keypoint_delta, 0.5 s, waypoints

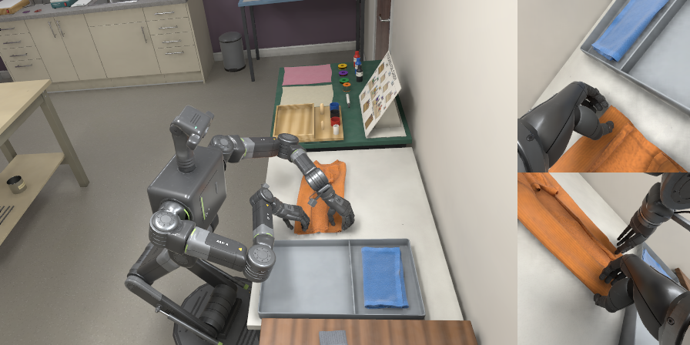R -8 1280 1272, 10 99 1, 99 -10 9, 30, tips 15 24 124, 21 69 126, 4 69 125, -12 70 122, -28 72 109. L 158 1280 1255, -7 100 3, -90 -8 42, 30, tips 15 -24 124, 21 -69 125, 4 -70 125, -13 -70 122, -28 -71 109. Base. Camera 1305, -8 61 79, 99 13 0

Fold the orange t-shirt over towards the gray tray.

R501511500504500500495501499t500500500i500500500m500499500r500500500l500500500 L500510501503501498495500502t500500500i500500500m500501500r500501500l500500500 B500500500
